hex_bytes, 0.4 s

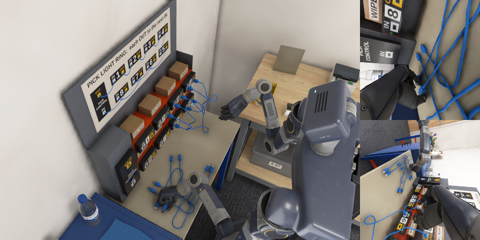R 223 1018 918, -63 71 33, -46 0 -89, 15, tips 15 26 124, 15 68 125, 6 44 74, -10 40 66, -21 39 59. L -57 1265 554, -25 83 -49, 90 1 -44, 12, tips 14 -27 124, 15 -66 125, 6 -43 75, -10 -40 66, -21 -39 60. Base. Camera 1280, 1 76 65, 100 -1 0

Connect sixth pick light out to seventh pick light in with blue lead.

800800800800800800D75800800800800800800800800800800800800800800800800800800800800800E9B8067B67FC803850808800800800800800800800800800800800800
